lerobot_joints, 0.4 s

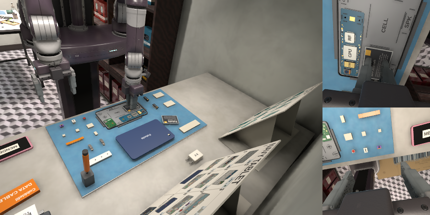R joints 10 4 29 131 1 16 -10, 300 -222 155, 0 0 -100, 0 -100 0, 94. L joints -26 29 41 101 -3 9 -61, 348 60 29, 0 0 -100, -100 1 0, 20. Torso joints 782. Base. Camera 932 -362 578, -55 58 -60, 64 75 14
{"right_j1.pos": 9.7, "right_j2.pos": 4.3, "right_j3.pos": 28.9, "right_j4.pos": 130.7, "right_j5.pos": 0.5, "right_j6.pos": 15.7, "right_j7.pos": -9.9, "right_grip.pos": 100, "left_j1.pos": -25.8, "left_j2.pos": 28.7, "left_j3.pos": 41.4, "left_j4.pos": 101.1, "left_j5.pos": -3.4, "left_j6.pos": 8.8, "left_j7.pos": -61.3, "left_grip.pos": 21, "t1.pos": 782.4, "forward.pos": 0.0, "left.pos": 0.0, "turn_left.pos": 0.0}

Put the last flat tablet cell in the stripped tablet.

{"right_j1.pos": 9.6, "right_j2.pos": 3.9, "right_j3.pos": 28.9, "right_j4.pos": 131.0, "right_j5.pos": 0.5, "right_j6.pos": 15.8, "right_j7.pos": -9.9, "right_grip.pos": 100, "left_j1.pos": -22.7, "left_j2.pos": 26.3, "left_j3.pos": 38.6, "left_j4.pos": 101.7, "left_j5.pos": -3.8, "left_j6.pos": 13.2, "left_j7.pos": -68.5, "left_grip.pos": 68, "t1.pos": 782.1, "forward.pos": 0.0, "left.pos": -0.1, "turn_left.pos": 0.0}
